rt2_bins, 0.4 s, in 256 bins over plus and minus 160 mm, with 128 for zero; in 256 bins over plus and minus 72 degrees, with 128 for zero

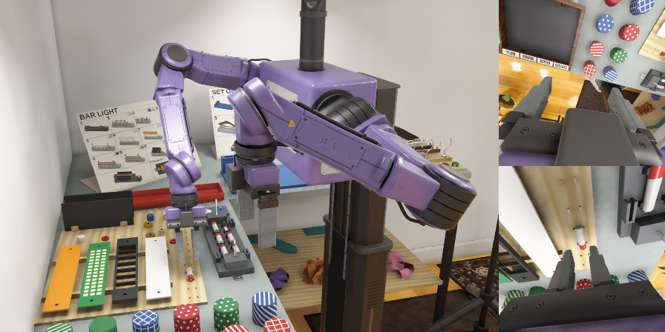R 401 70 888, 5 31 -95, -99 13 -1, 27. L 350 421 1133, 0 0 -100, 0 -100 0, 94. Base. Camera 613 1155 1540, -30 -88 -36, -94 33 -1

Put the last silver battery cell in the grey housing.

0 128 129 123 106 132 127 183 128 128 128 128 128 128 0 128 128 128
